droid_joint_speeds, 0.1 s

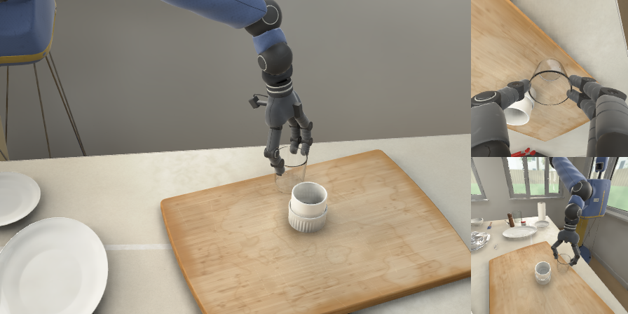R joints -38 129 9 84 -50 22 64, 782 -776 114, 16 -14 -98, 64 76 0, 70, tips 0 -47 176, 15 45 178, -15 47 178. Torso joints 680. Camera 456 -2191 1261, 11 78 -62, 99 -12 2

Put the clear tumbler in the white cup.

[0.06, 0.02, -0.02, -0.01, -0.04, 0.05, -0.03, 0.64, 0.000, 0.000, 0.000, 0.000, 0.000, 0.000, 0.000, 0.000, 0.000, 0.001]
